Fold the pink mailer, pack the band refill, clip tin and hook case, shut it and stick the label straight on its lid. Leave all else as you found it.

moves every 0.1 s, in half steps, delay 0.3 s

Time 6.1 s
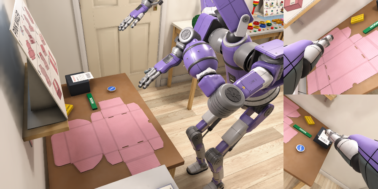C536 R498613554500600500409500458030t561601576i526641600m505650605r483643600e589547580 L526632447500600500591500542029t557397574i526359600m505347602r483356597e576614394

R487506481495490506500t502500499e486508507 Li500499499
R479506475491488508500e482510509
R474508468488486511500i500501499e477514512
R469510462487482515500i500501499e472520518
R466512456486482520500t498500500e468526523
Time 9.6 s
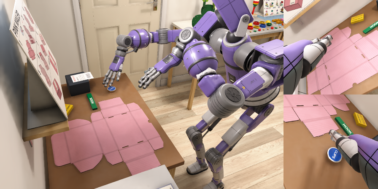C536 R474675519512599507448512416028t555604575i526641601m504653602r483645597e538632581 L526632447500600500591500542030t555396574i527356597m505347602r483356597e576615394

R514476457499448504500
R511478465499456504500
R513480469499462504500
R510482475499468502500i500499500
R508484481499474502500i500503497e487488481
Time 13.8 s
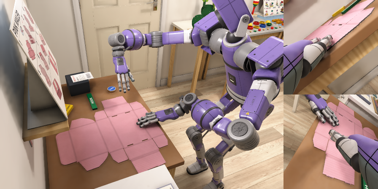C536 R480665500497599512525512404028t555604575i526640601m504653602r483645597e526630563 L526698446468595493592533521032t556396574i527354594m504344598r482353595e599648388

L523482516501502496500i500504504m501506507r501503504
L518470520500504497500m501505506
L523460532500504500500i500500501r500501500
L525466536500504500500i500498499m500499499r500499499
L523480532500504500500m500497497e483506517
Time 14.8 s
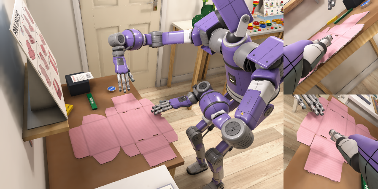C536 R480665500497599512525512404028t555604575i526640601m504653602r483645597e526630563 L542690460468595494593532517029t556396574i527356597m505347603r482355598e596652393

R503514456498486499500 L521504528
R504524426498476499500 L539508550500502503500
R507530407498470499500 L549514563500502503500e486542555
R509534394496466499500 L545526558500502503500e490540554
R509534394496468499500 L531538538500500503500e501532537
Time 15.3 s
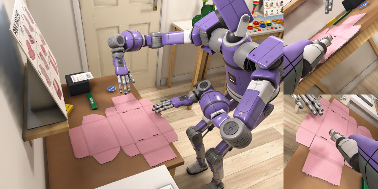C536 R480666496497599511529511405028t555604575i526640601m504653602r483645597e525630560 L544690463468594493593533517030t556396574i527356596m504347602r482355598e595654395

R508534393496468499500 L519540521500500503500e509522520
R509538398497470497500 L511530509499500502500
R506554430498478499500 L505516504
R501570470499490502500 L502506501
R497568497
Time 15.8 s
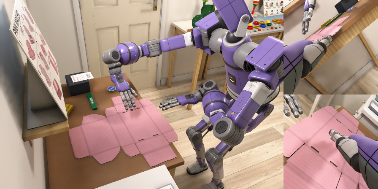C536 R482674470496600507555508417028t555604575i526640601m504653602r482645597e520632534 L553697475465594494592535517030t556396574i527356596m504347602r482355598e594663406

R493558505
R494548508
R496552507i500501498r500499501
R498546506i500497503m499496505r500499502
R499538504i500496504m499495506r500497505
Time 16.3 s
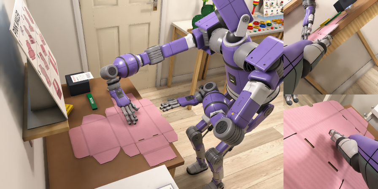C536 R482688461496600504563505423031t555604575i527642598m505657598r482645597e522635521 L554699475465593493592536516030t556396574i527356596m504347602r482355598e595664406

Ri500496504m499494508
Ri501495505m499492510r500495506
Ri501495505m499491512r500494507
Ri501494505m499490513
Ri501494505m499489513r500494507 L497502497
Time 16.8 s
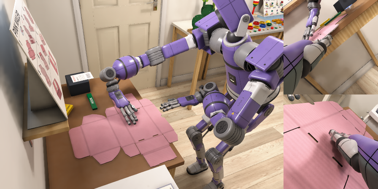C536 R482691461500600497563498422035t555604575i526647593m505660593r482649593e523636520 L554699475465593493592536516030t556396574i527356596m504347602r482355598e595664406

Ri501495504m499489514r500493507 L495502496
Ri501496503m499488515r500493508
Ri501495504m499486516r500493508
Ri501495505m499484518r500494507
Ri501495506m499483519r500493508
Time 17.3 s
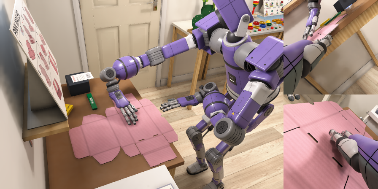C536 R482691461500600497563498422034t555604575i527646592m505660594r482648594e523637520 L554699475465593493592536516030t556396574i527356596m504347602r482355598e595664406

Ri500495507m499481521r500492509 L497510497
Rm499480521 L493528496
Ri500494507m499479521r500492509 L485534490
R498532506i500494507m499479521r500491509 L471520484
Ri500494507r500492509 L467500483e490482487
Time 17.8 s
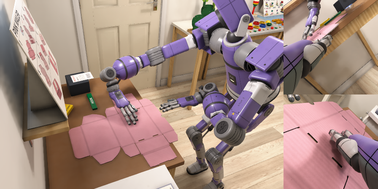C536 R482691461500600496563497423033t555604575i527645593m505659595r482647595e523637520 L553700475465593493592536516030t556396574i527356596m504347602r482355598e595664406

Ri500494507m499479521r500492509 L469484487
Ri500494507m499478521 L478474492
Ri500493509m499477522 L484464494m500500501
Ri500493509m499476522 L484456494m500499499
Ri500493508m499475522 L482448493501500498500m500497497e478478492
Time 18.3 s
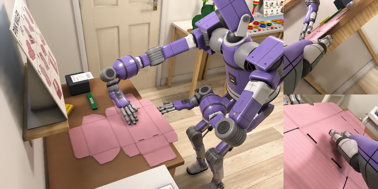C536 R482691461500600496563497423032t555604575i527644595m505657597r482645597e523636520 L547702472465593493592536516029t556396574i527356596m504348603r482355598e595662404

Ri500494507m499474523 L473442488502502494500m500498497r500498497e475468487
Ri500495506m499474523r501493506 L462442480502502488500m500496496r500497496e478460479
Rm499473523 L453452469501504486500m500496495r500496495e484454472
L448464462501506483500m500495494r500495495
Rm499472523r501494506 L446476458502506478500m499493492r499496496
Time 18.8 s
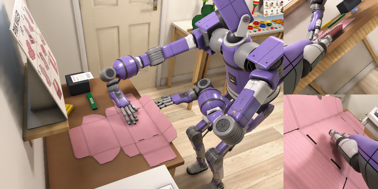C536 R482691460500600495564496423031t555604575i527643598m504656599r482644599e523637520 L544690470468595495593532516028t556396574i527356596m504351607r482358600e591657402

Ri500495505r501495506 L444488454503508474500
Ri500496504r501495505 L450504457503508477500m497493492r499500500
Rm499471523r501495506 L460518464502506481500m496495493r500502502e504474480
Rr501496505 L476514473503506484500
Ri501496503m500471523 L492492475501508486500m494498497
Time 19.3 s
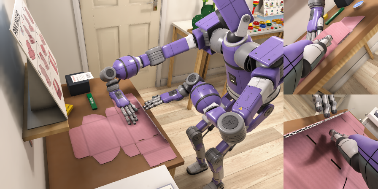C536 R483690460500600495564496423030t555604575i527643598m504655600r482643599e523636519 L533683461485599498598515510030t556396574i527356596m507346602r482353595e589646394

Ri502496503m501470523 L507468467500514484500m494498497
Ri503497502r502499501 L520446454501520483500m493498497
Ri502496504m501470524r502498502 L534440440501526483500m493498498
Ri502495504r502498501 L541442425500530484500m497502503
Ri502495505m501471524r502497503 L544456417499532486500m500503505e585438438
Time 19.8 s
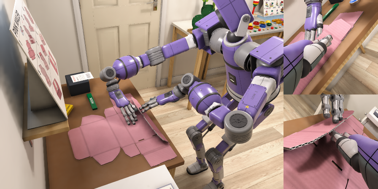C536 R482690460500600495563496422029t555604575i526642598m504655600r482644599e523636519 L532680455495600499600505499032t556396574i527356596m505343597r483355597e591639388

L547468412499532489500m503504505e599442442
Ri502497504r502497503 L548478410499532492500
L548484407498532493500
Ri501496505m500470524 L546490406499532494500
L546494409498532496500
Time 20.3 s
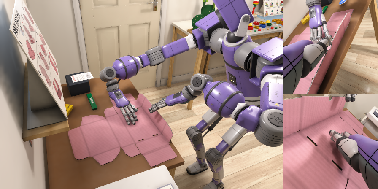C536 R482691460500600495563496422030t555604575i527642597m504655599r482644598e523636520 L544668436506600498596494472030t556396574i527356596m503346601r482355597e609624373

Ri501497504m500469524 L553508419498532496500
Ri502498503 L562522427500532497500
L560532443501526498500
Ri502498502 L548530457500520500500
Ri502499501m501470524 L527520476500514500500
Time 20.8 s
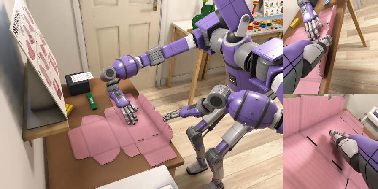C536 R482690460500600495563496422030t555604575i527643598m504655600r483644598e523636520 L557667414508600495584491446030t556396574i527356596m504346602r482355597e636617367

L510510488
Ri501498502r502498502
Ri501498501
hold
Ri501498502r501499502 L499504502499498502500
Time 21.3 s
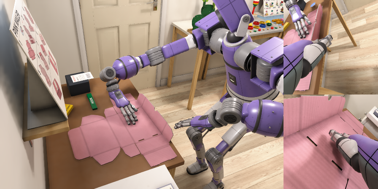C536 R482690460500600495563496422030t555604575i527643597m504655600r483644598e523636520 L566671406506600494576492436030t556396574i527356596m504346602r482355597e650615368

Ri501497503 L501510506498498506500
Ri501497504 L501520508494498511500
L497534510493496512500
Ri500497503r501499501 L490546510495498509500
Ri500498503 L482554503499500504500
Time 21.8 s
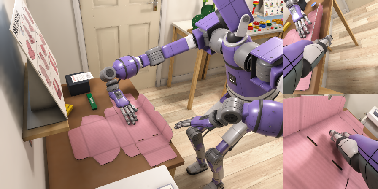C536 R482691460500600495563496422030t555604575i527643597m504655599r483644598e523637520 L567673407504600493577493437030t556396574i527356596m504346602r482355597e650615368

L479550501500500503500
L483538499
Ri501498502r501499501 L483522486
L475510464
Ri501499501 L463500451e480496496
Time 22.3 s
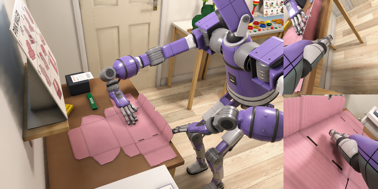C536 R482691460500600495563496422031t555604575i527644597m504655599r483645598e523637520 L564684408498600490578495438030t556396574i527356596m504346602r482355597e649618368

Ri501498501 L453494453500504500500
Ri500498502 L444490461498506499500
Ri500497502r501499501 L438486472498510499500
Ri500497503 L429486483498518499500
L424490497498526499500
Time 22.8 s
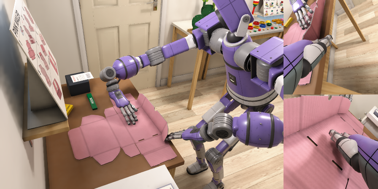C536 R482691460500600495563496422031t555604575i527644596m504655599r482645598e523637520 L556685399498599490577495436030t556396574i527356596m504346602r484356598e644619368

Ri500497504 L426496509497532497500
L428496516496536499500
L437498523496534499500
Ri500498503 L447500536497526500500
L462490531498514496500i500500499
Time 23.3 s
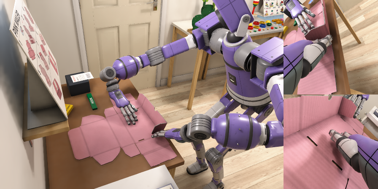C536 R482691460500600495563496422030t555604575i527643597m504655599r482645598e523637520 L538682398497599489562493422030t556396574i527356596m505347603r482355597e626623368

Rr501500500 L477474509497506487500e456480510
L483456476492496481500
Ri500497503m502469525 L484442450486488476500i501498497
L481442432482482478500
Ri501497502 L478454420480478481500
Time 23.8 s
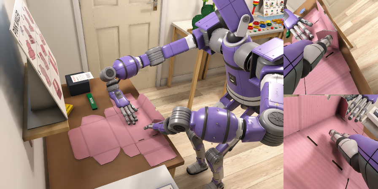C536 R482691460500600495563496422031t555604575i527644597m504655599r482645597e523637520 L528678403501599487548488413029t556396574i526359600m504346602r482355597e609624373

L479478415480476483500
L476506418483476486500
Ri500497504r500499501 L476530426486478489500
L475542436488478490500
L480548455492484494500
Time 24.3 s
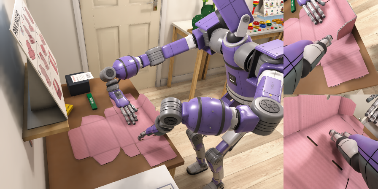C536 R482691460500600495563496422031t555604575i527643596m504656599r483645597e523637520 L525666384521594474558466426029t556396574i527359600m504346602r482355597e599615375

Ri500497503 L487550481494492498500
L491540498
L495520503e499502502
Le500496500
Ri500497504r500499502 L498508499
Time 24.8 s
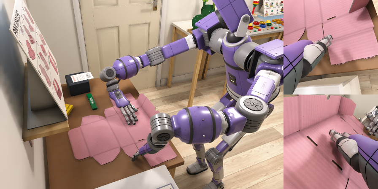C536 R482691460500600495563496422031t555604575i527643597m504656599r483645597e523637520 L521677373531590471565457437029t556396574i527359600m504346602r482355597e591617381

hold
L497506503m500501501
Rr500501500 L495506509
L493506515500500497500
Rr500499501 L493506518
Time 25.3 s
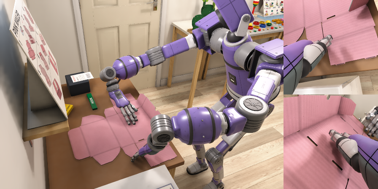C536 R482691460500600495563496422031t555604575i527644597m504655599r482645598e523636520 L521678373530591471566458437029t556396574i527359600m504346601r482355597e591617381

L493504515501500498500
L495500509m503498498
Ri501497503 L496494507504502501500m504497497
Rm503469524r500500499 L496486507508502506500m505495495
L495482512512502510500
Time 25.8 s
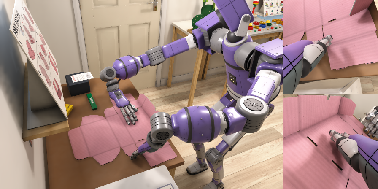C536 R482691460500600495563496422030t555604575i527643597m504655599r482645598e523636519 L520677375529591472567459438026t556396574i527359600m502351606r482355597e591618381

Ri500497503 L493480518514502514500i500497496m506494494
Rr500501498 L498490509516502516500m507491490
Rm502470524r500501498 L510502488516502516500m508489488
Rr499501498 L519526474515502513500m508489487
Rr499501497 L519552474514500511500
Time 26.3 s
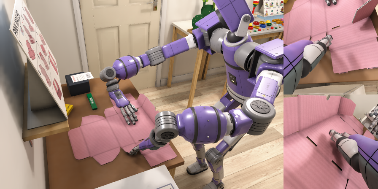C536 R482690460500600495563496422030t555604575i527643597m505655600r483644599e523636520 L519673377522595479571469436025t556396574i527359600m501354610r482355597e595617378

Rr499501497 L512562482511498512500m497501502
Ri500498503r499502496 L505556491508496509500m496503505e517524496
Rm502470524r499502495 L492538506506498508500m496504505
L478524523508500506500m498501501
Ri500498502r499504493 L473506532508502506500m499500500
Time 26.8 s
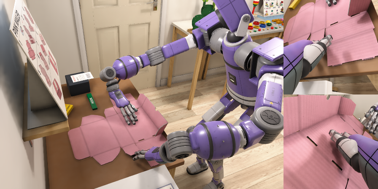C536 R482691460500600495563496422030t555604575i527643597m504655599r482645598e523636520 L523683373511599490574485434030t556396574i526359600m507343598r482355597e604624375

Rr500500501 L473488532505504507500m500501501
Rr501498504 L476474529503508505500m500501500
Ri500497503 L477466528505514504500m500499499
Rm503470525 L475472531505516504500m501499498
L471480536505518504500
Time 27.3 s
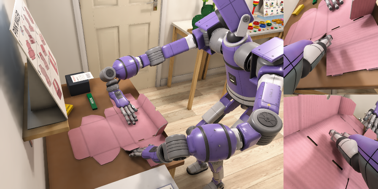C536 R482691460500600495563496422031t555604575i527644596m504656599r482648593e523636520 L518684379504600495574494433028t556396574i526359600m504347603r482355597e603627376

Rr500499501 L470494540503516503500m502499498
Ri500497504 L469504544500516500500m502498498
Rr500499502 L470514540495512496500m502497497
Rm503469525 L471524538491508492500m501498498e460494527
Ri500496504r500498502 L482514522491504492500
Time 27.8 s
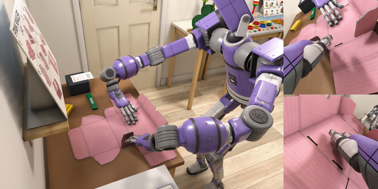C536 R482691460500600496563496422031t555604575i527644596m504656598r482646596e523636520 L512679388501600498564498423028t556396574i526359600m504348603r482355597e597626379

Rr500497503 L497486500494502495500
Rr500497503 L516456477494500495500
Rr500498502 L529432462492500494500
L547430453491500492500
L565446450489498491500m499501501
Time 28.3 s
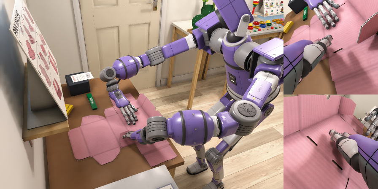C536 R482691460500600495563496422031t555604575i527644596m504656599r482645597e523636520 L509679394506600492559490420029t556396574i526359600m505346601r482355597e589624383

Rm502469525 L579470451489496488500
Ri500496504 L589484451487496487500e575480463
L591496456486496489500e578480465
L591506458486494489500
Ri499496505 L590518460487494487500
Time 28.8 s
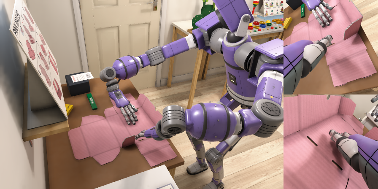C536 R482691460500600495563496422031t555604575i527643596m504656599r482645597e523636520 L525665382513598483560478423029t556396574i526358600m504347602r482355597e601616375

L587526460487494487500
L580536465489494488500
L570538472490494490500
L548542483494496492500
Rm503469525 L519544492497498495500
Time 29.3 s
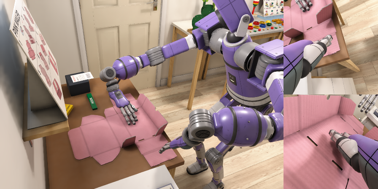C536 R482691460500600495563496422031t555604575i527643597m504656599r482645597e523637520 L549668371523593472560463429029t556396574i526358600m504347602r482355597e620614368

Ri500496504 L503538500
L496518502
hold
hold
Lm501500501
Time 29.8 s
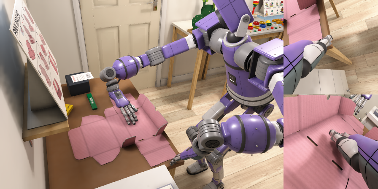C536 R482691460500600495563496422031t555604575i527643597m504656599r482645597e523637520 L558677368528591468560458432029t556396574i526358599m504347601r482355597e628616367

L493504502
L488504508
L486504514498502499500m501499499
Rr501498502 L484504516
L486502514m500497496
L490498510501502498500m501494493
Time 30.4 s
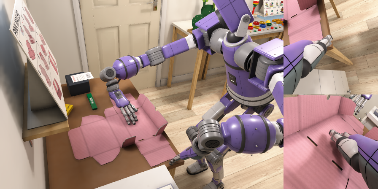C536 R482691460500600495563496422031t555604575i527643597m504656599r482645597e523637520 L557677368528591469561458432029t556396574i526358599m505347602r482355597e628616367

L492494506504502501500m501494493
Rr500498503 L494486508507502504500m501493491
L492480509509502508500m502492489
Rr500498502 L490476512512502510500m502490488e514488499
L488476518512502510500m503491489
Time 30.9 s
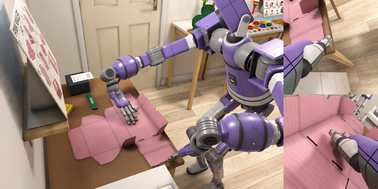C536 R482691460500600495563496422030t555604575i527643597m504655599r483645597e523637520 L556676370526592470561460432025t556396574i526358599m503353610r482355597e628616367

L485478524514502511500m503488488
Rr500499502 L482482532514502511500m504487486
Rr500498502 L481484536514502509500m504484483
Ri500497504r500499502 L484492526511504506500m504482482
Rr500499501 L495506503506504502500m504481481
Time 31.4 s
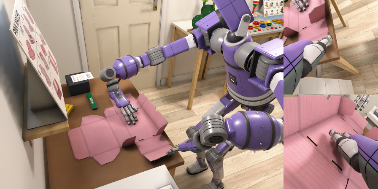C536 R482691460500600495563496422030t555604575i527643597m504655599r483645597e523636519 L554671373519596478564471429023t556396574i526358599m503358611r482355597e631614367

L509520471503502500500m501495495
Rr501495505 L522532448504500501500m498503505
Ri500497504r500499501 L525550448505500504500m498506508
Ri500498503 L517566460505500504500m498505507
Rr500500499 L509566476505500504500
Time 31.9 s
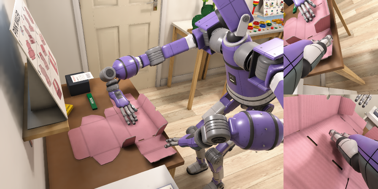C536 R482691460500600495563496422031t555604575i527644597m505656599r483645598e523636520 L553670375513598485565480426032t556396574i526358599m507340593r482355597e633615367

Ri500497503r500500499 L502550488
Rr500500499 L498530496
Ri500498502r500500498
Rr500500498 L497504500500500500500m500501501
Rr500500497 Lm500501501
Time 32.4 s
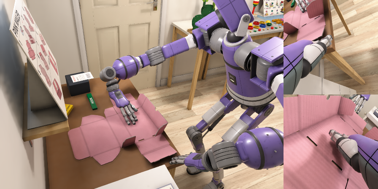C536 R482690460500600495563496422030t555604575i527643598m505655600r483644599e523636520 L558683367510599489566486426029t556396574i526358599m505346602r482355597e636619367

Lm500501500
Ri500499501r500500497 Lm500500499
hold
Ri500499501r500501500 L497504497
Ri500499500r500501501 Lm500500501
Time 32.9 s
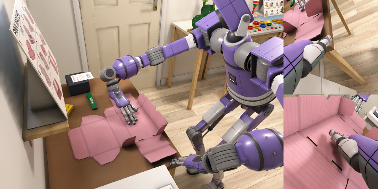C536 R482690460501600495563496422030t555604575i527643598m504655600r483644597e523636519 L558685367509599489566486426029t556396574i526358599m504347602r482355597e636620367

Ri500499500 Lm500501502
Ri500499500r500499502 Lm500501502
Ri500499499 Lm500501501
Ri500500498 L496504502
Ri500501497 L489506507502502501500
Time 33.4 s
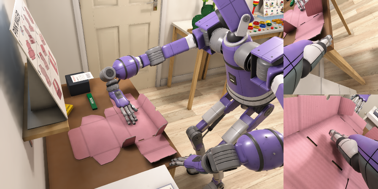C536 R482690460501600495563496422030t555604575i527643598m504655600r482645597e523636519 L557685367509599489566486426029t556396574i526358599m505346601r482355597e636620367

Ri501502496 L480508518503502503500
Ri501502496 L467510527505502504500m500501501e474504500
Ri501503494 L455510536506504505500
Ri501503493 L445506535506506505500i500498498
Ri501504493 L439502530507508504500i500498497
L437494526506508502500
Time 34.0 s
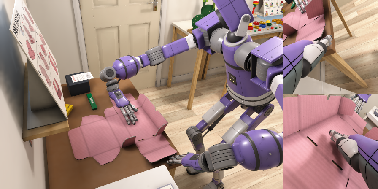C536 R482691460500600495563496422031t555604575i527644597m504655599r482645597e523636519 L554686370507599492565489425029t556396574i526358599m504346601r482355597e634621368

Ri499498503 L437486526503506503500
Ri499496506 L445480530500506503500i501500500
Ri499496506 L449474533502504501500
Rr500499502 L459470541502502501500i500499499e468486505
L465470549m499498497
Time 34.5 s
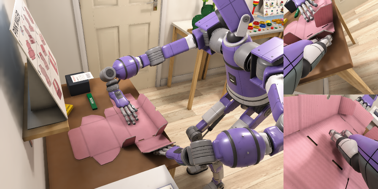C536 R482691460500600495563496422033t555604575i528647590m505656599r483645597e523637520 L540685378503600497561495421029t556396574i526357597m504348603r482355597e621624369

Ri500499502 L470474553m499497497
Rr500498502 L472482552
Ri500498502r500497503 L476492542
Ri500498502 L483496530
Ri500498502r499499501 L497502500m501496495
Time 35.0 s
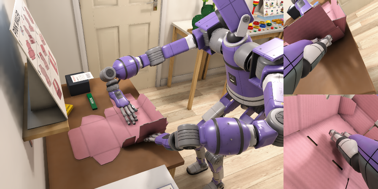C536 R482691460500600495563496422031t555604575i527645595m504656599r482646597e523637520 L530678389502600497559496420028t556396574i527357597m504349605r482355597e613621371

L514504470m501494493
Ri500498503 L535504435502500501500m502494493
L547498412m502493491
L548484407498500499500m501495494e539482488
Ri500499501r500498502 L545464413494500495500m500499500
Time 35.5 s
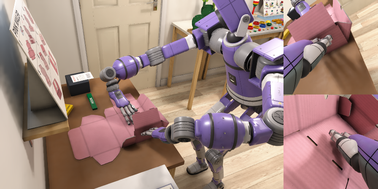C536 R482691460500600495563496422031t555604575i527644596m504656599r482645597e523637520 L529677393502600497559496420028t556396574i527356597m503350605r482355597e612622371

L539438436489498491500m499503504
L531420466487496487500
Ri500498502 L511412499490496490500
Ri500497503 L490418525494498495500
L471428551498502499500
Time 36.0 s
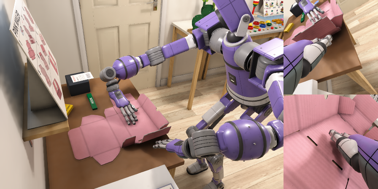C536 R482691460500600495563496422031t555604575i527645596m504656599r482645597e523636520 L541670372504600494560493420031t556396574i527356597m505345600r482355597e621617368

Ri500497503 L461434564e461472507
L461450556503504500500e462476508
Ri500497504 L470464543e471480507
Rr500498502 L483484520e486494504
L492494506502500501500
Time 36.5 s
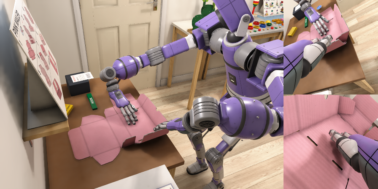C536 R482691460500600495563496422031t555604575i527644596m504656599r482645597e523636520 L539649380508599489560486421030t556396574i527356597m504347602r482355597e618610368

hold
hold
R498528506i500497503
R497518503524498512500
R502498494522496511500i500497503r500498503
